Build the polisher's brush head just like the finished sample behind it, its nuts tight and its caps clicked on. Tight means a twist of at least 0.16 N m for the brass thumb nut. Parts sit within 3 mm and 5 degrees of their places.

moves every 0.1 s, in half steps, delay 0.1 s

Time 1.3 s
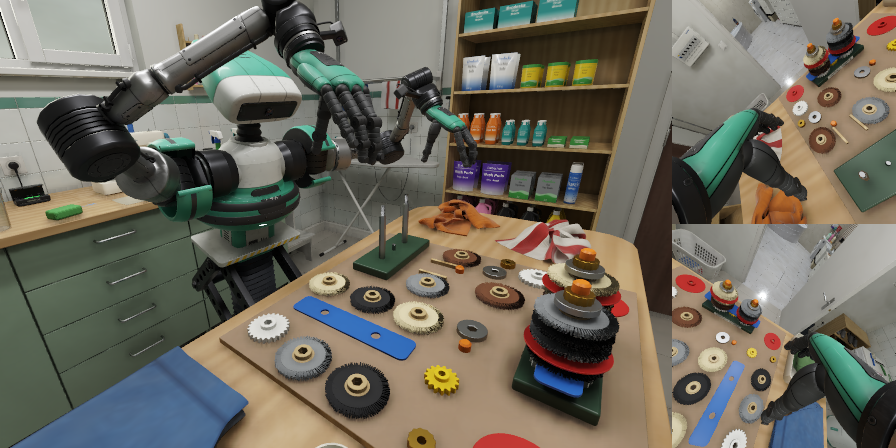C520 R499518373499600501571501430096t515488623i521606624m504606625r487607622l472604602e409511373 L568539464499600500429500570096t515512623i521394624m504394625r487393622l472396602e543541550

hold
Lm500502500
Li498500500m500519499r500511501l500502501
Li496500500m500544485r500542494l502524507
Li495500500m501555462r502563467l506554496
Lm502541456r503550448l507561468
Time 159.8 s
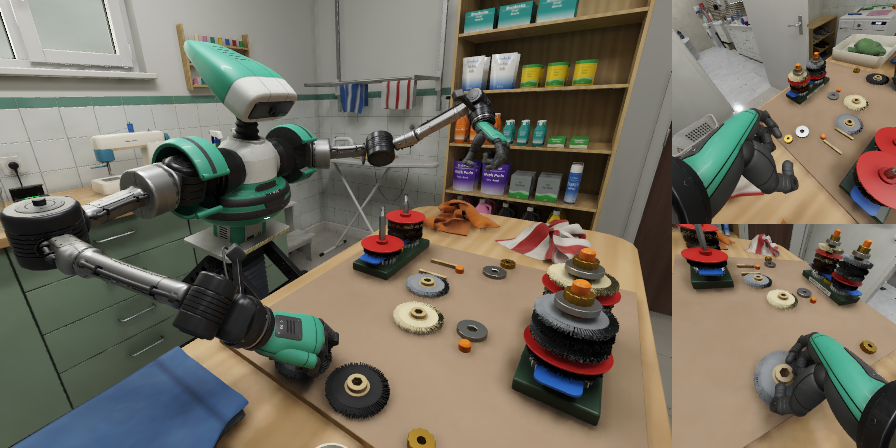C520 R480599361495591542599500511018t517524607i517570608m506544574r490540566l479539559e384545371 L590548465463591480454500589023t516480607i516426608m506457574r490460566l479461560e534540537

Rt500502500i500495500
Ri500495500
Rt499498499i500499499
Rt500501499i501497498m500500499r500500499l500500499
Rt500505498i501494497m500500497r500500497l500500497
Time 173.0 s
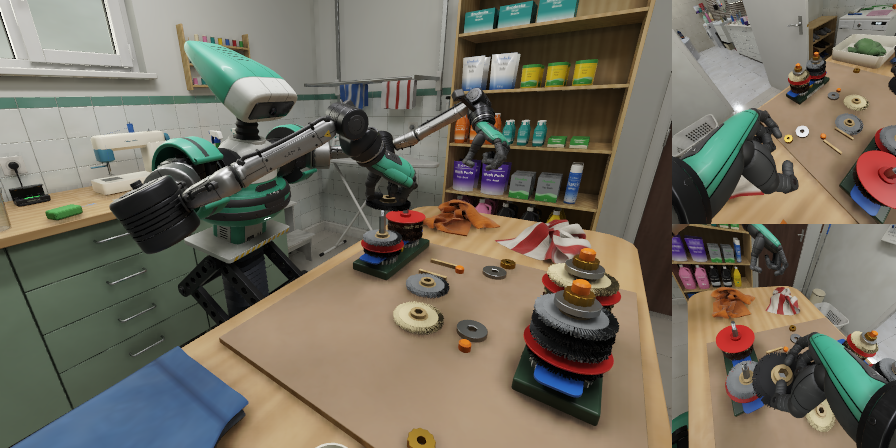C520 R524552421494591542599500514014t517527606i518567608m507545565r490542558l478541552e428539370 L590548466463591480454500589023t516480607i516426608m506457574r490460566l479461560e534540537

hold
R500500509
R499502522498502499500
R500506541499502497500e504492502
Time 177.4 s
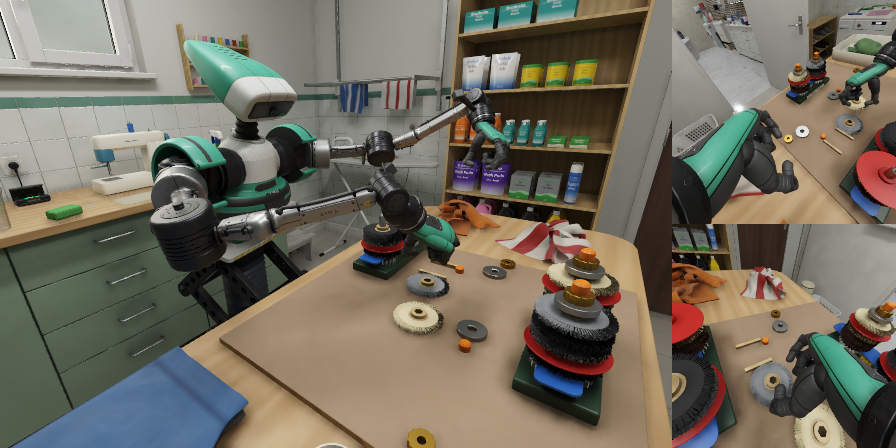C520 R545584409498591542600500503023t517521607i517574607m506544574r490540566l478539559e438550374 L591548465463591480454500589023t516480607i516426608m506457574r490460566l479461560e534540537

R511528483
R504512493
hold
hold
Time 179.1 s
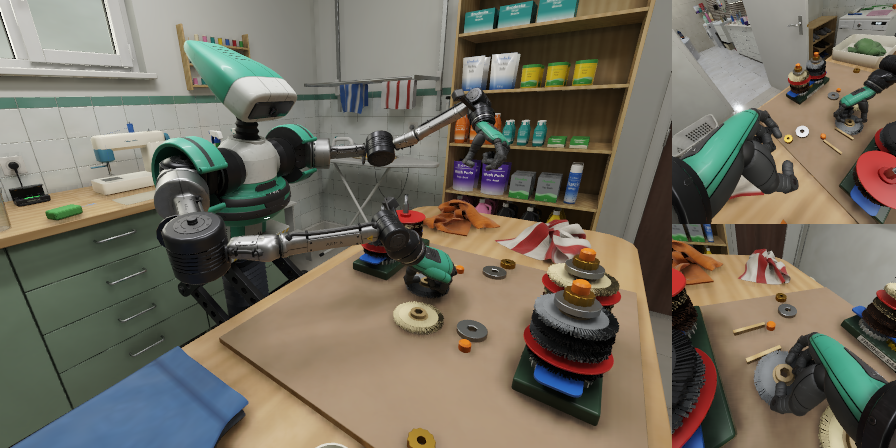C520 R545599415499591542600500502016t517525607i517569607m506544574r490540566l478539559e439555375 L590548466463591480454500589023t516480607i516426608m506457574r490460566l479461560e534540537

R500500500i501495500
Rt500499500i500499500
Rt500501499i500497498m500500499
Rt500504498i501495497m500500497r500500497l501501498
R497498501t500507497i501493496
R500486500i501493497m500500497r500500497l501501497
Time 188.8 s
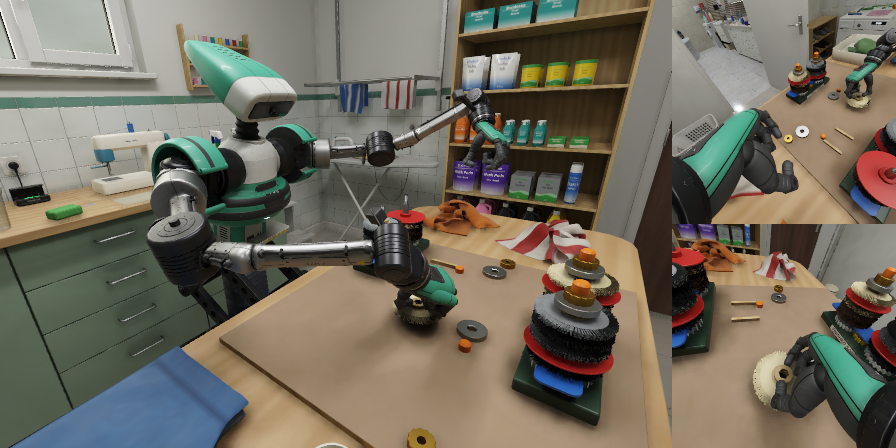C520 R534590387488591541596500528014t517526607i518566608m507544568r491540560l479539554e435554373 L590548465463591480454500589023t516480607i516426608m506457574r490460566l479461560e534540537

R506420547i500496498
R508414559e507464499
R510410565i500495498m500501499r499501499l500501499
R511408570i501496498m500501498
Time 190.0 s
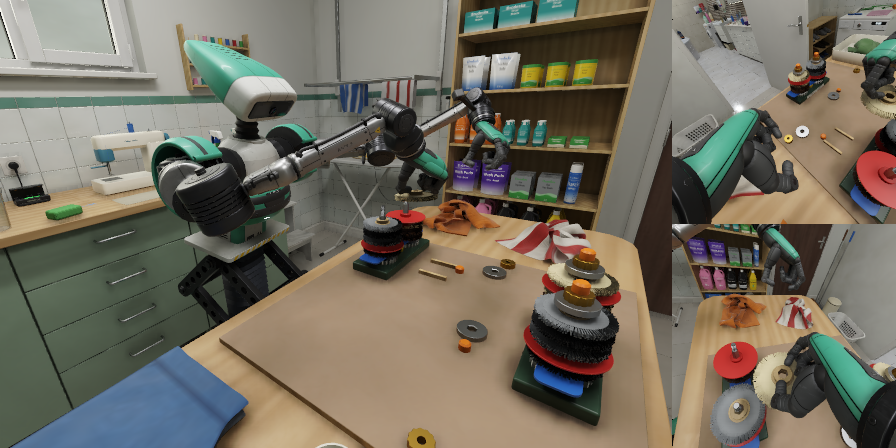C520 R541551434488591540596500527014t517526607i518566608m507545565r490542558l478541552e448536379 L590548466463591480454500589023t516480607i516426608m506457574r490460566l479461560e534540537

R506500542
R503498520
hold
hold
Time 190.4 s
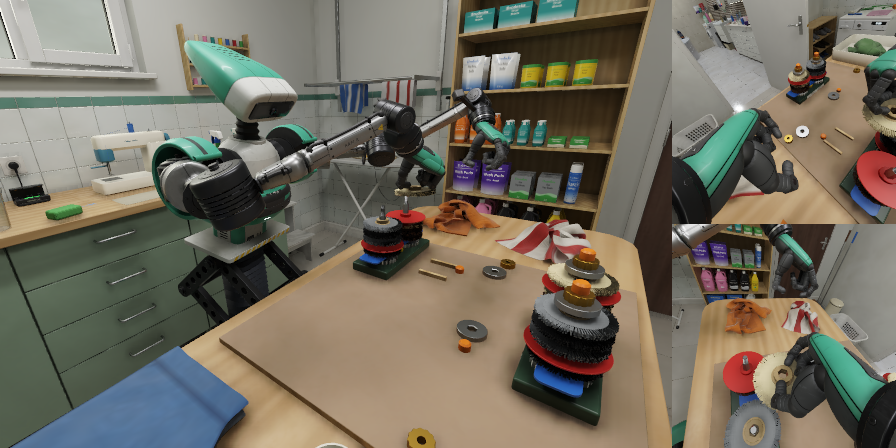C520 R542552442488591540596500527014t517526607i518566608m507545565r490542558l478541552e452536382 L590548466463591480454500589023t516480607i516426608m506457574r490460566l479461560e534540537

hold
R501500507503500499500
R501502519503498499500
R499504538504496500500
R500506555505494498500
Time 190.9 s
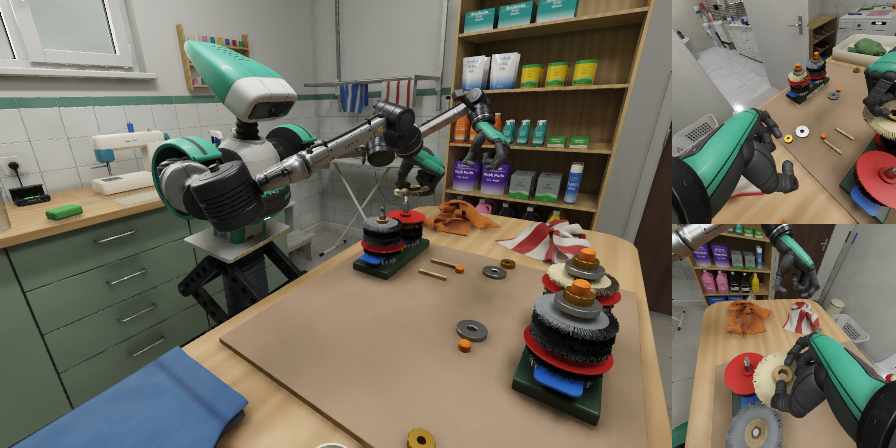C520 R543552445488590542596500528014t517526607i518566608m507545565r490542558l478541552e453536383 L590548465463591480454500589023t516480607i516426608m506457574r490460566l479461560e534540537

R500508566507492499500
R499510572509492500500
R500510562509494500500e518506517
R498510545505494498500
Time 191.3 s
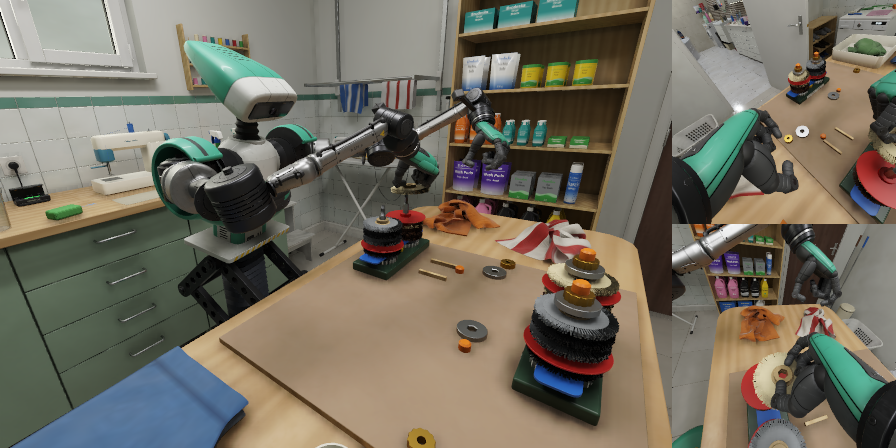C520 R542554459486588546594498533014t517526607i518566608m507545565r490542558l478541552e458538387 L591548466463591480454500589023t516480607i516426608m506457574r490460566l479461560e534540537

R498514524
R499520511
R501520503
R500520500
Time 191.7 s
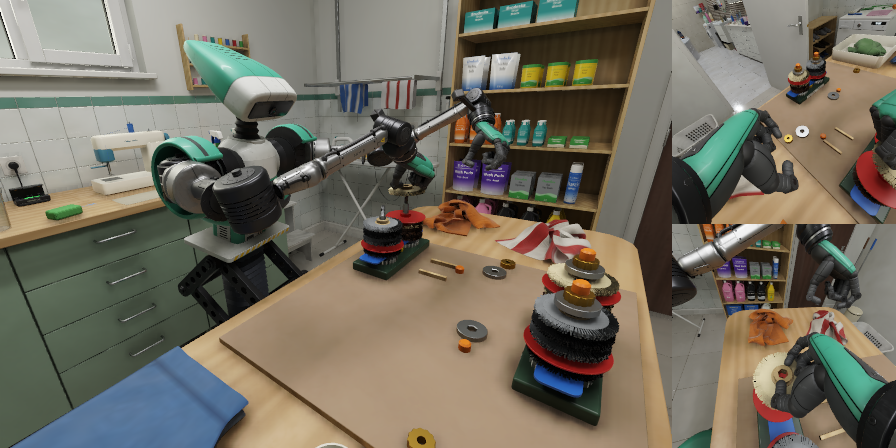C520 R542557464485587547594497535014t517526607i518566608m507545565r490542558l478541552e458540387 L590548466463591480454500589023t516480607i516426608m506457574r490460566l479461560e534540537

R498522499
R498522499
R500522500
R500520500
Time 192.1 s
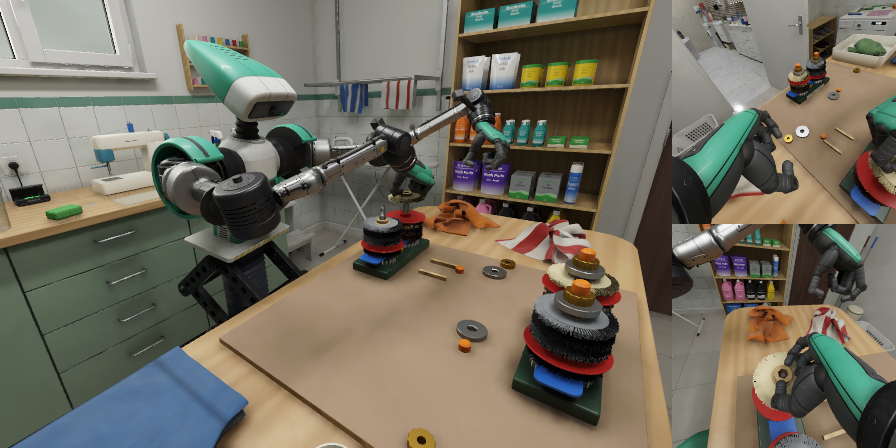C520 R542562464485587547594497535014t517526607i518566608m507545565r490542558l478541552e458543387 L590548466463591480454500589023t516480607i516426608m506457574r490460566l479461560e534540537

R500520500
R500522500
R500522500
R500520500
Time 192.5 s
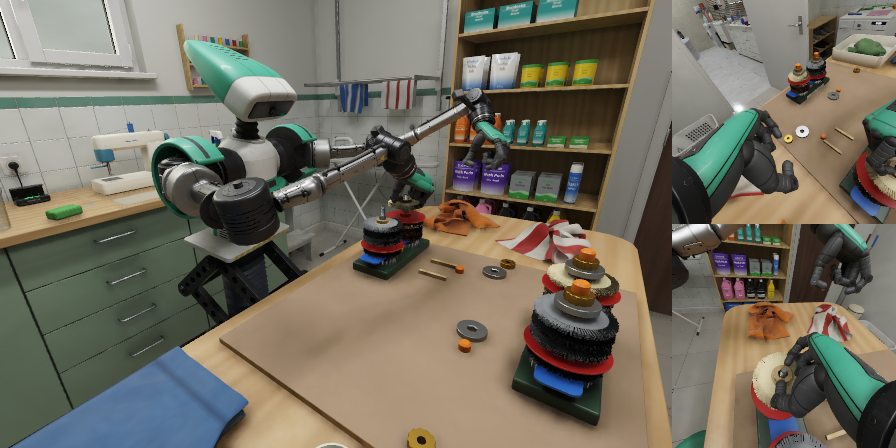C520 R542567463485587547594497535014t517526607i518566608m507545565r490542558l478541552e457545387 L590548466463591480454500589023t516480607i516426608m506457574r490460566l479461560e534540537

R500518500
R499516502t499502499i500497499
R499510502t500501500i500499500
R500502500t500499500i500501500
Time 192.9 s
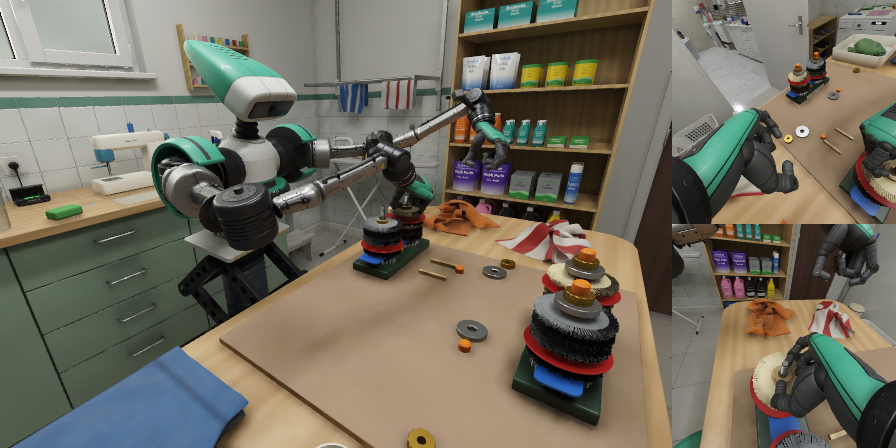C520 R542570464485587547594497535014t517526607i517566608m507545565r490542558l478541552e457547386 L590548466463591480454500589023t516480607i516426608m506457574r490460566l479461560e534540537

Rt500498500
Rt500497500i500503500
Rt499494500i499507500m500499503r500500502l500499502
Rt499496500m500499505l500500503
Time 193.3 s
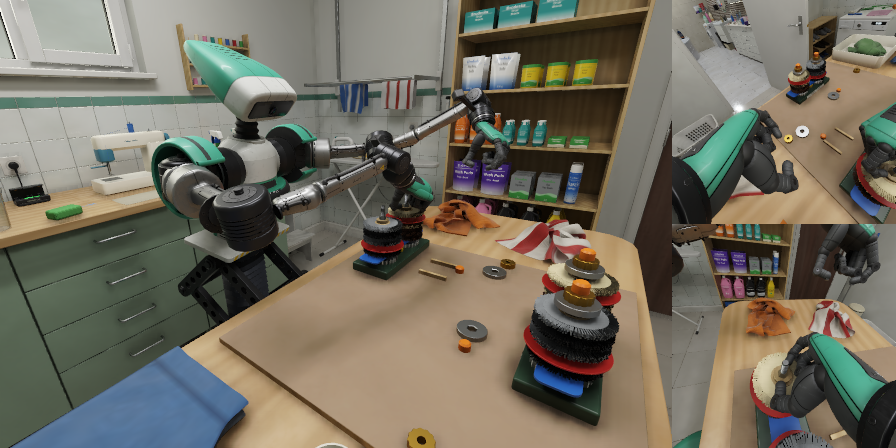C520 R542571464485587547594497535018t517524607i517568608m507545565r490542558l478541552e457547387 L590548466463591480454500589023t516480607i516426608m506457574r490460566l479461560e534540537

Rm500500506r500498506l500498505
R500492500m500500506r500499505l500499503e501490498
R499482502r500499505l500500502e501486498
R500466500r500500502l501500502e502482501
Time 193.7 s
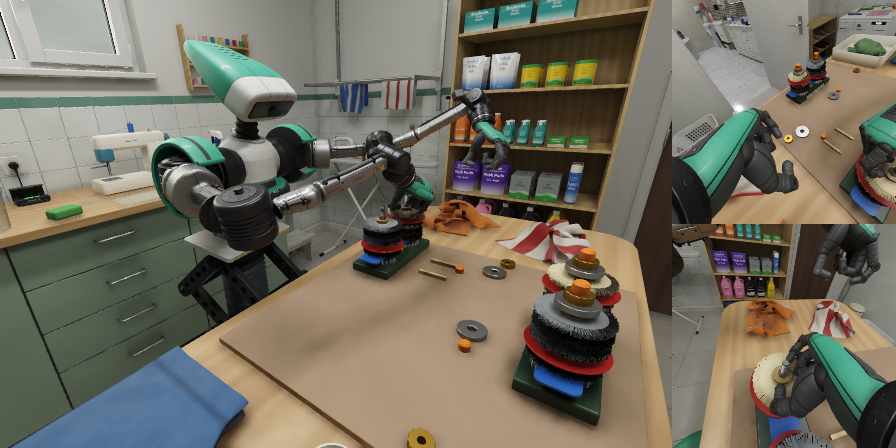C520 R542570464486587547594497535023t516520607i517574608m507544573r490540564l478540557e457545386 L590548466463591480454500589023t516480607i516426608m506457574r490460566l479461560e534540537

R497450501r500500502e504478505
R497442501e504474505
R499442502l500499501e506474506
R500456500e504480505
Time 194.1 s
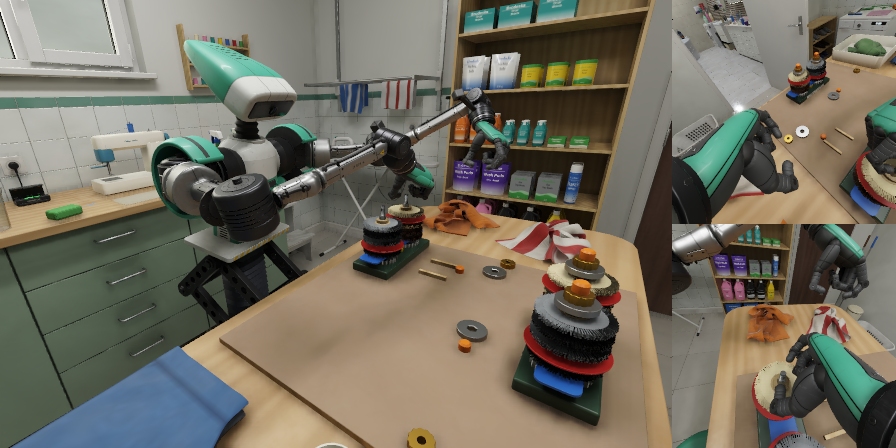C520 R542559464486587547594497535023t516520607i517574608m507544574r490540566l479540559e458540387 L590548466463591480454500589023t516480607i516426608m506457574r490460566l479461560e534540537

R500472500e504486505
R500486500502500501500
hold
hold
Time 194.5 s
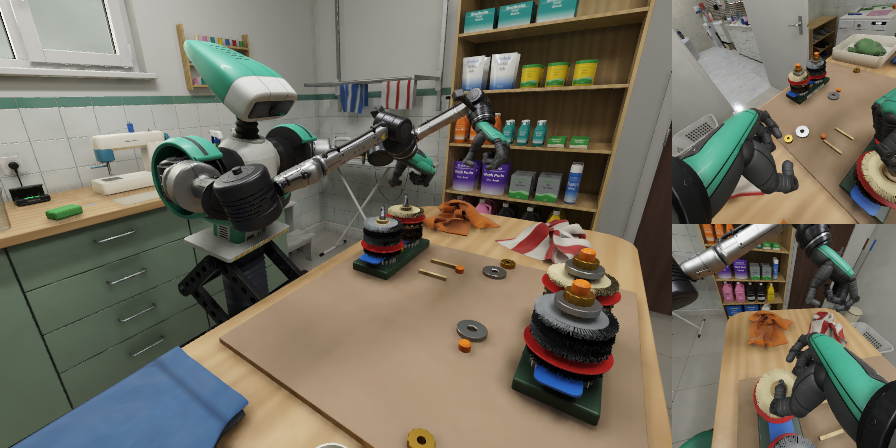C520 R542554464485587547594497535023t516520607i517574608m507544574r490540566l478539560e459538388 L590548466463591480454500589023t516480607i516426608m506457574r490460566l479461560e534540537

hold
Rt500499503i499503505
Rt501492511i498512513
Rt501480516i498523515
Rt498472512i500525509
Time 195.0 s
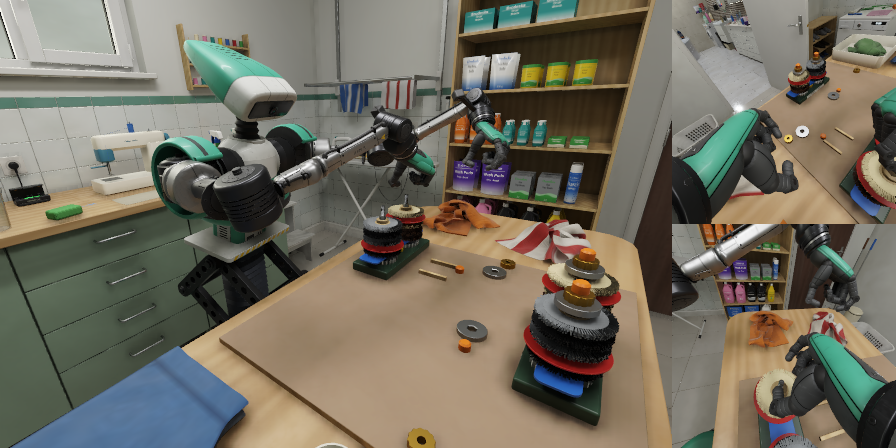C520 R542554464485587548594497535039t517511618i514588621m507544574r490540566l478539560e459539388 L590548466463591480454500589023t516480607i516426608m506457574r490460566l479461560e534540537

Rt499477505i501515503
Rt499487500i501508500
hold
Rt499499500
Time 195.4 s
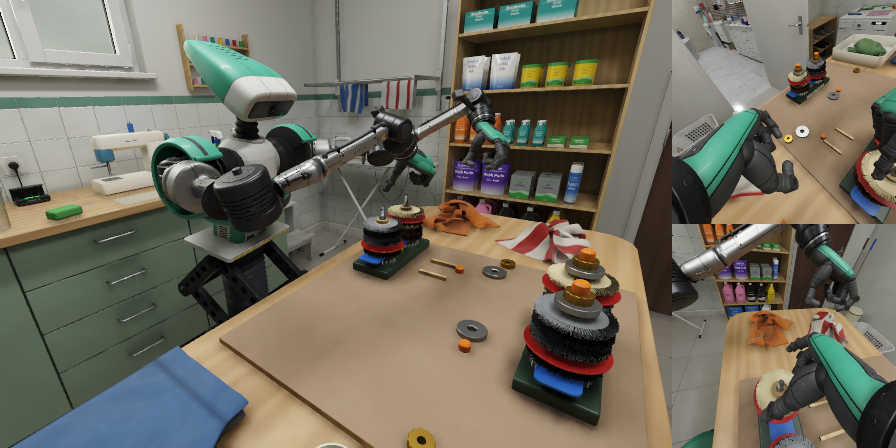C520 R542554464485587548594497535072t515488623i515606624m507544574r490540566l478539560e459539388 L590548466463591480454500589023t516480607i516426608m506457574r490460566l479461560e534540537

hold
R501498498t500502501i500498501
R508498490498504499500t500508502i500493502
R516498479498508499500t500513501i500489501
R535500462497516501500t500512500i500488500
R553500442496524500500t500510499i500492499
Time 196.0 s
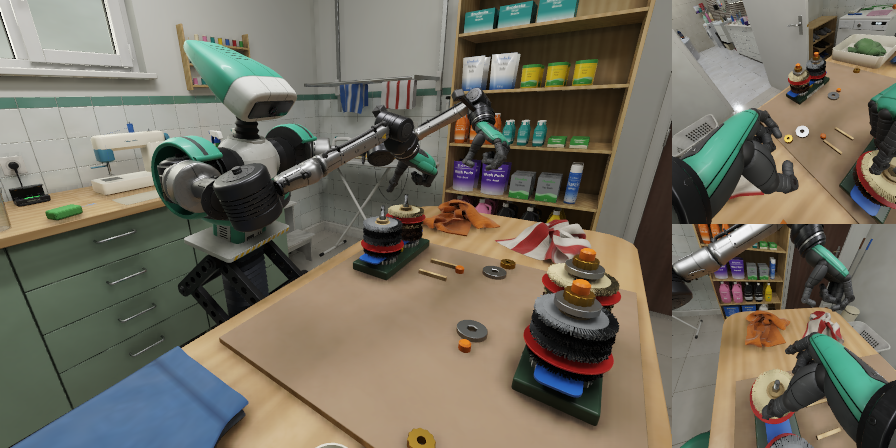C520 R544554462487587547595497532060t515496625i515597626m507544574r490540566l478539560e459538388 L590548466463591480454500589023t516480607i516426608m506457574r490460566l479461560e534540537

R565504428496528500500t500502500i500496500
R570510422494532499500t500507500i500494500r500500499e510486510
R570524422493534501500t500504500i500498500r500499500e511488513
R568536426493534501500t500503500i500498500r500499500e515496515
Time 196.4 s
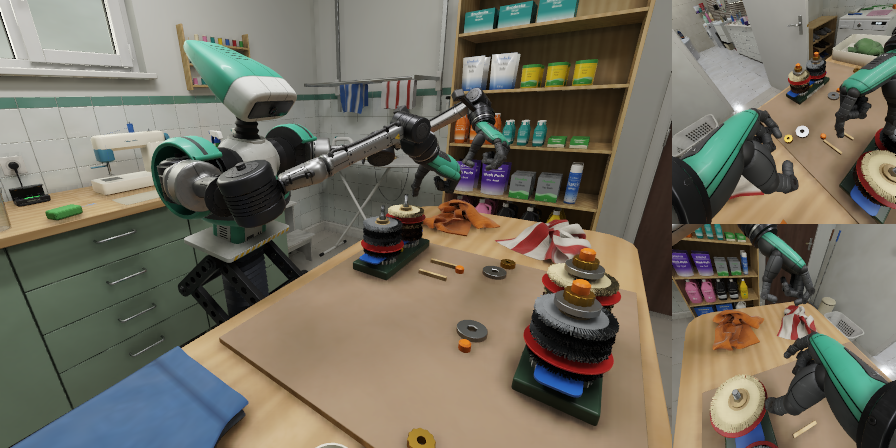C520 R559556445497589546599498510044t515506624i515587625m507544574r490540566l478539560e461536390 L590548466463591480454500589023t516480607i516426608m506457574r490460566l479461560e534540537

R562552434493536501500t500508500i500492500m500500499r500500499l501501499e515504515
R558566436493538501500t499500500i500499500m500500501r500501500l501500500e515512515
R556572440495536502500e518516521
R553580442495534502500e522520526
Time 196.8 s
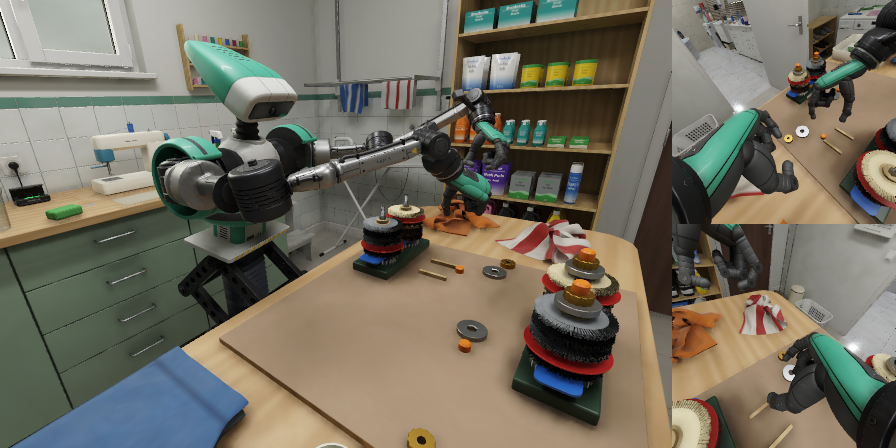C520 R573568431506591541599500485038t515511624i515583626m507544574r490540566l479539559e465538394 L591548466463591480454500589023t516480607i516426608m506457574r490460566l479461560e534540537

R550578447493532501500i500501500
R546570454493530501500
R535552467496522500500
R521534479497514501500
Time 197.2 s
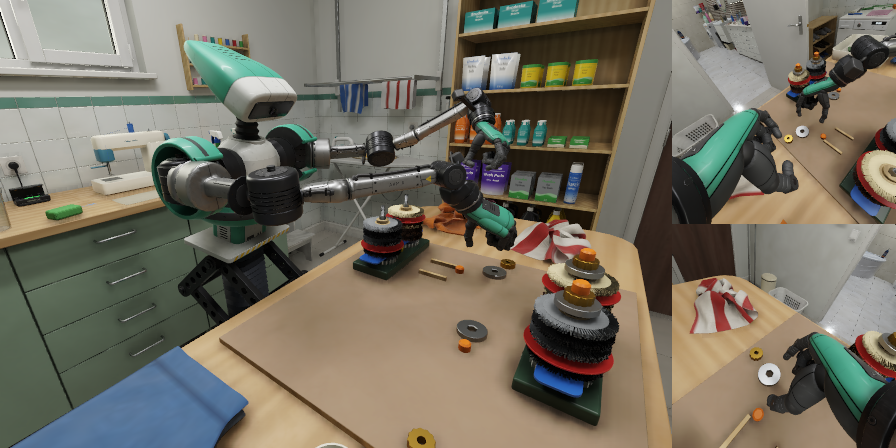C520 R583583420513592536593501464041t514508624i515585625m507544575r490540566l479539560e470542401 L591548466463591480454500589023t516480607i516426608m506457574r490460566l479461560e534540537

R509516489498508499500
hold
R500500500
hold
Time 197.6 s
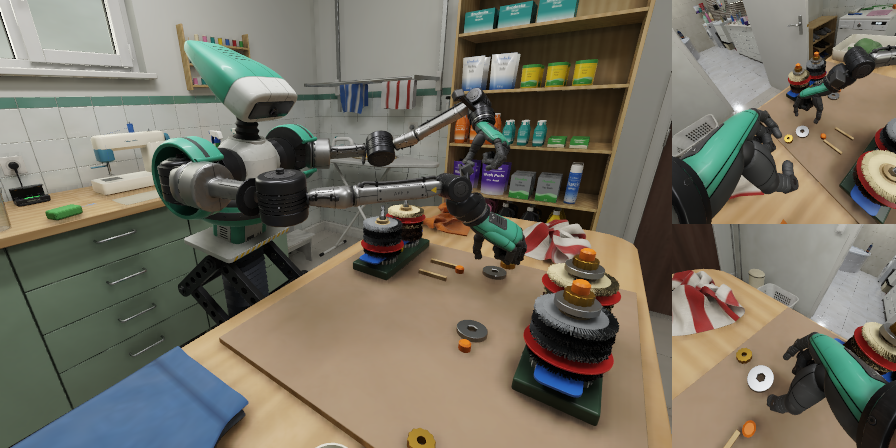C520 R585586418515593535591500459041t514508624i515585625m507544575r490540566l479539560e471543403 L590548466463591480454500589023t516480607i516426608m506457574r490460566l479461560e534540537

R501500503
R503508511
R507518520
R511532529
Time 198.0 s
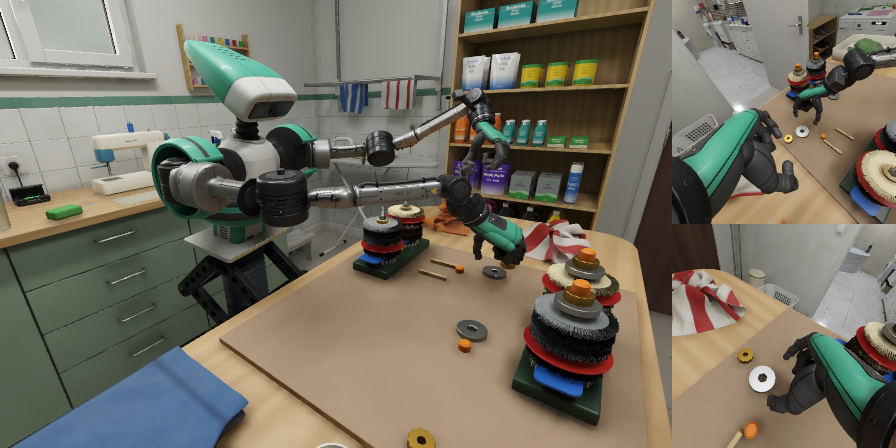C520 R586588420515592535591500459041t514508624i515585625m507544575r490540566l479539560e471544404 L590548465463591480454500589023t516480607i516426608m506457574r490460566l479461560e534540537

R514542533497500501500
R511542526
R506534515
R501518503
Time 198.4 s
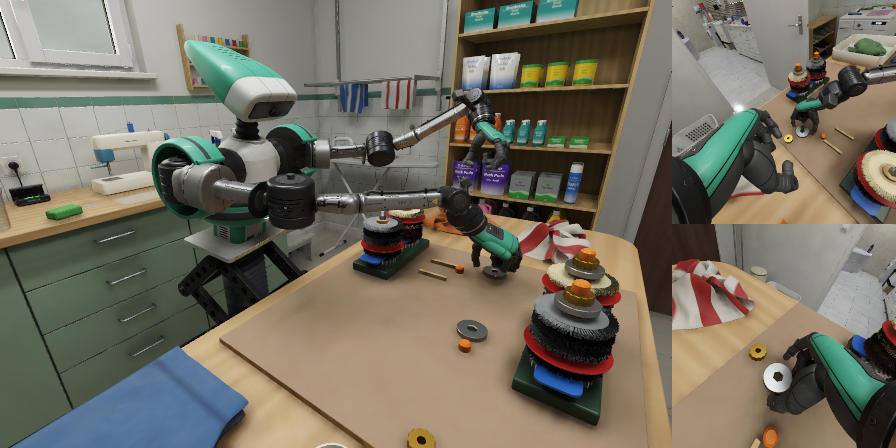C520 R589596425515593534591500459041t514508624i515585625m507544575r490540566l479539560e474548410 L591548466463591480454500589023t516480607i516426608m506457574r490460566l479461560e534540537

R499506502
hold
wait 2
R500502500
hold
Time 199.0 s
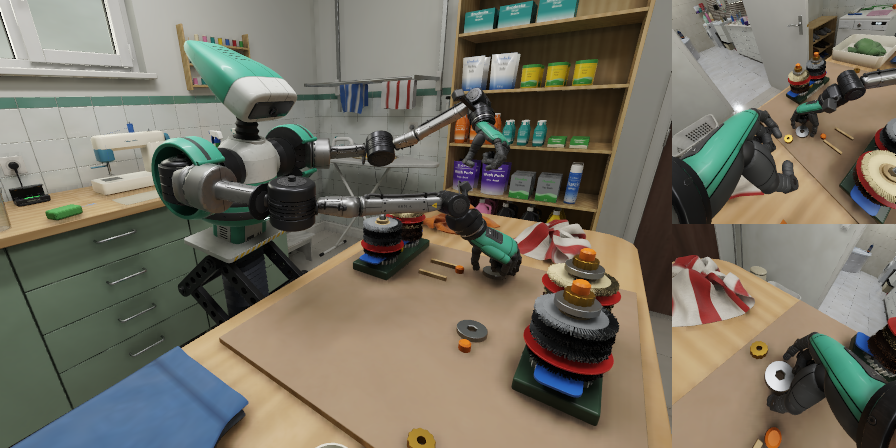C520 R589597425515593534591500460041t514508624i515585625m507544575r490540566l479539560e474548410 L591548466463591480454500589023t516480607i516426608m506457574r490460566l479461560e534540537

R500504500
R500504500
R500506500
R500498500t501500500
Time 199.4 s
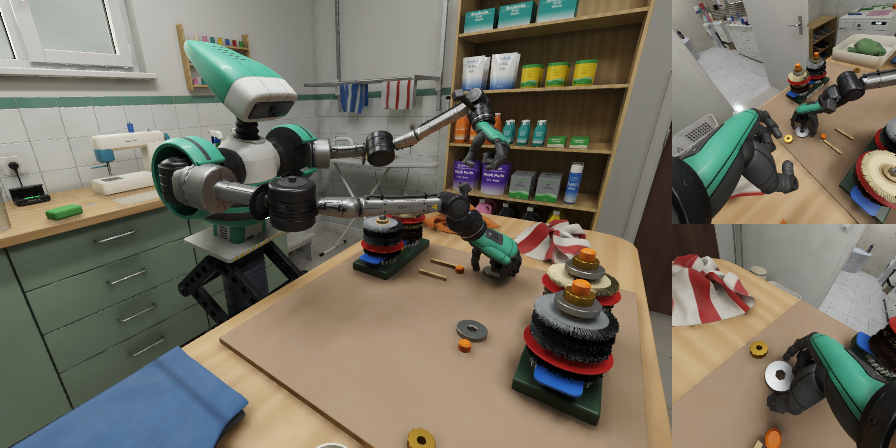C520 R589598425515593534591500460041t515508624i515585625m507544575r490540566l479539560e474548410 L590548466463591480454500589023t516480607i516426608m506457574r490460566l479461560e534540537

hold
hold
hold
hold
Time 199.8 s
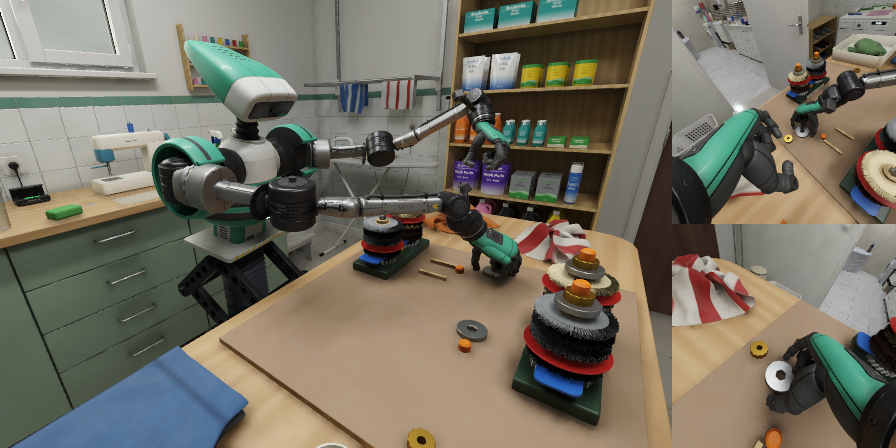C520 R589598425515593534591500460041t516508624i515585625m507544575r490540566l479539560e474548410 L590548466463591480454500589023t516480607i516426608m506457574r490460566l479461560e534540537

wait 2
Rt500503500i500497500
Rt500505500i500495500
hold
Rt500504500i500495500
Rt500504500i500495500
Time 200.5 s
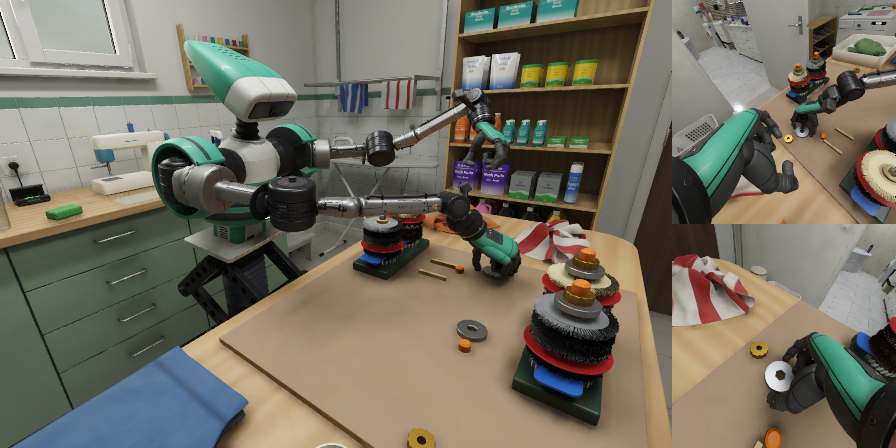C520 R589598425515593534591500460035t516512624i515581625m507544575r490540566l479539560e474548410 L590548466463591480454500589023t516480607i516426608m506457574r490460566l479461560e534540537

Ri500495500
Rt500504500i500501500
Rt500502500i500497500m500500499
Rt500508499i501491499m500500497r500500498l500501498
Rt500513498i501484497r500500497l500500497
Rm500500497
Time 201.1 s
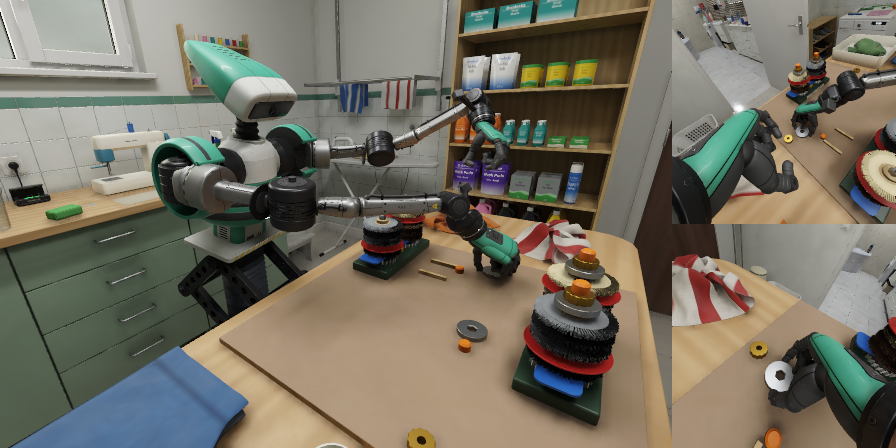C520 R589598425515593534591500459030t515516624i515577625m507544572r490540564l479539557e474548410 L591548466463591480454500589023t516480607i516426608m506457574r490460566l479461560e534540537

R499498502t501515498i502484497m500500497r500500497l501500497
R497486501i502485498m500500497r500500497
R497470501m500500497l501501498
R493452505m500500497r500500497l500500498
R482438515
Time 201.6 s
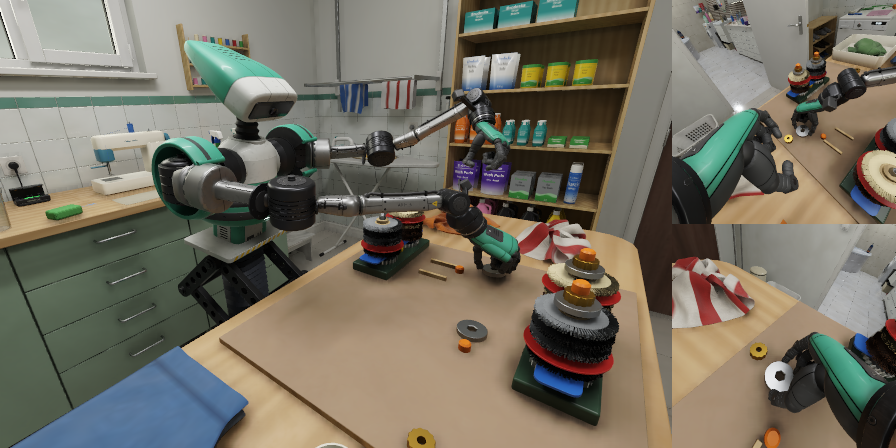C520 R588594425515593534591500459030t515516624i515577625m507544568r490540561l479540555e473546408 L591548466463591480454500589023t516480607i516426608m506457574r490460566l479461560e534540537

R464432528500496500500m500500497r500501497l500500498
R446434539500494500500
R434434548502492501500m500500497l500501498e464462446
R429430554502492501500m500501498r499501498e466458454
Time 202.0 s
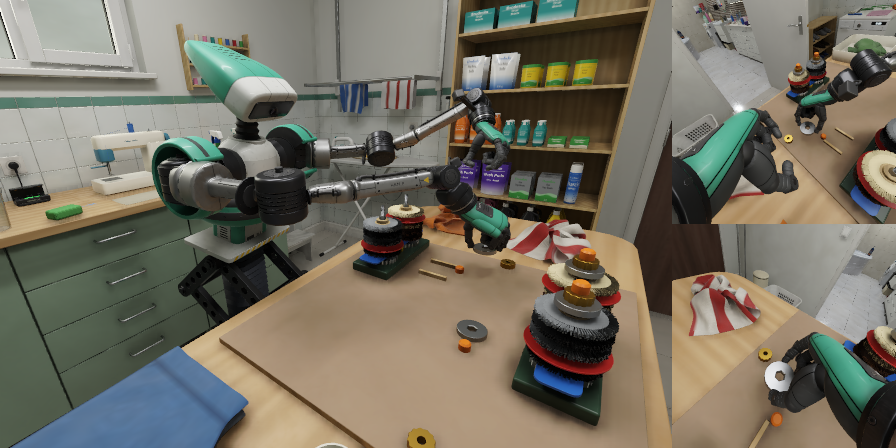C520 R580581432515593534592499462030t515516624i515577625m507544565r491541558l479540552e467539398 L591548466462591480454500589023t516480607i516426608m506457574r490460566l479461560e534540537

R427428558502492501500e468462462
R427428558500490500500e471464470
R428428556499490502500r500502499l500501500e477462480
R429428554501492503500e480462487
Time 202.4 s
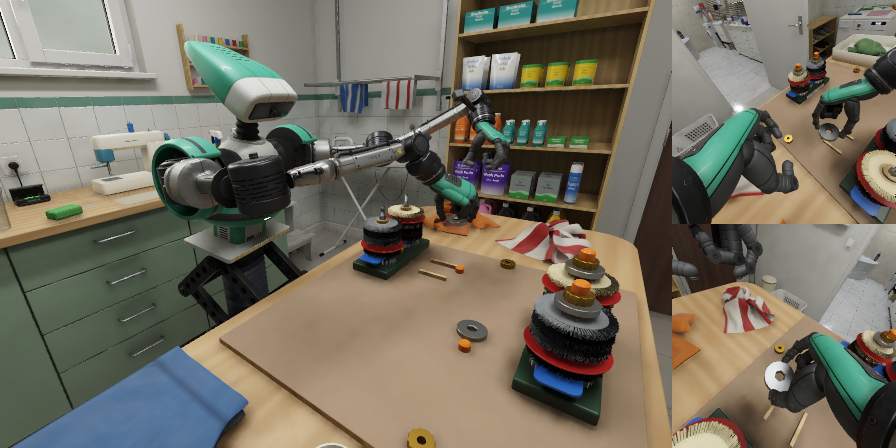C520 R565566444513593535594499467030t515516624i515577625m507545563r490542556l479541551e461531391 L591548466462591480454500589023t516480607i516426608m506457574r490460566l479461560e534540537

R433436552501492503500e480470487
R440440547502492501500e484474491
R456458535e490478497
R473468524502496501500
